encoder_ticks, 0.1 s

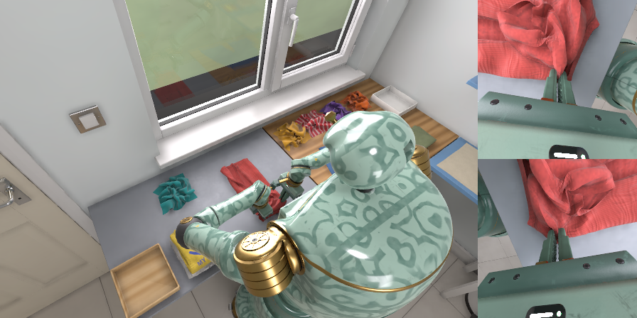R joints 54 42 -97 113 -150 72 148, 309 -126 32, 0 21 -98, 100 1 0, 6. L joints 51 20 -94 103 -159 84 154, 304 -3 32, 0 -20 -98, -100 -2 0, 5. Torso joints 386. Base. Camera -39 389 1049, 50 -36 -79, -54 -84 5
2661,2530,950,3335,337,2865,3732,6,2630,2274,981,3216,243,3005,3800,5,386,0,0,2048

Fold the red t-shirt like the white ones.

2685,2539,958,3360,354,2891,3719,5,2653,2277,990,3240,256,3032,3796,0,386,0,0,2048
